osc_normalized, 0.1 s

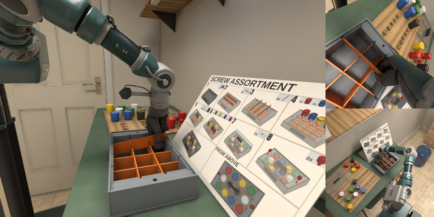R 476 -457 920, 11 -39 -91, 4 92 -39, 0, tips 17 44 123, 23 51 125, 6 46 122, -10 43 54, -22 42 51. Base. Camera 284 -881 1162, 42 88 -25, 91 -42 3

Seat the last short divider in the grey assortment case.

[0.001, 0.010, -0.004, 0.072, -0.073, -0.014, 0.99, 0.003, 0.015, -0.017, 0.013, 0.046, 0.033, 0.000, 0.000, 0.000, 0.000, 0.000, 0.000, 0.000, 0.000, 0.000, 0.000, 0.000, 0.000]
